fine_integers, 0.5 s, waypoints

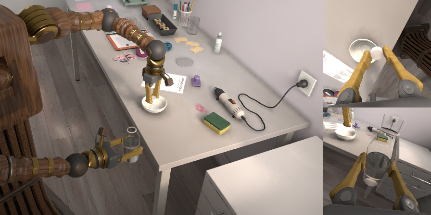R 449 288 87, 13 98 -18, 99 -13 0, 51. L 323 520 104, 1 -1 -100, 15 -99 1, 30. Camera 989 -260 865, -49 62 -62, 74 67 8
44912,28781,8665,-14468,-12646,-12099,5064,32336,51995,10402,31209,2422,73,2971

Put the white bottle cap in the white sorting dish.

44983,28754,8734,-14484,-12565,-12130,4800,29546,57154,6275,31101,-4404,-52,2471
